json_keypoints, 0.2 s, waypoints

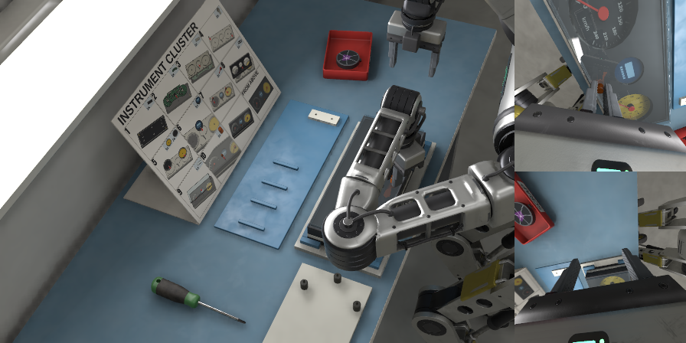R 302 -161 136, 0 0 -100, -100 10 0, 76. L 278 104 75, 0 0 -100, 76 -65 1, 12. Base. Camera 135 1038 1245, 27 -57 -77, -94 -34 -8
{"right": {"points": [301.2, -160.7, 256.3, 349.5, -165.7, 136.4, 253.6, -156.3, 136.2]}, "left": {"points": [277.2, 104.4, 195.3, 290.0, 93.6, 75.4, 265.5, 114.6, 75.2]}, "base": [0.0, 0.0, 0.000]}

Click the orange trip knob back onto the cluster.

{"right": {"points": [301.7, -160.6, 255.7, 349.8, -165.2, 135.8, 254.0, -156.0, 135.6]}, "left": {"points": [277.6, 104.5, 196.3, 288.4, 95.0, 76.3, 267.2, 113.2, 76.2]}, "base": [0.1, 0.0, 0.000]}
